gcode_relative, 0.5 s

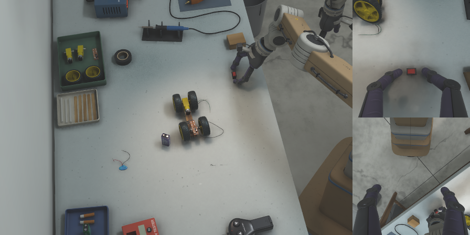R 346 15 183, 0 0 -100, 0 100 0, 126, tips 0 -74 146, 0 74 147. L 579 173 17, 43 35 -83, 69 -72 5, 41, tips 0 31 146, 0 -27 146. Camera -102 1282 1617, 38 -43 -82, -79 -61 -4

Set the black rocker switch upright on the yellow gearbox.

T2 G91 G1 X0.0 Y0.0 Z0.0 A0.0 B0.0 C0.0 S39.6
T2 M100 (thumb) 0.0 -1.2 1.5
T2 M100 (index) 0.0 -9.6 3.3
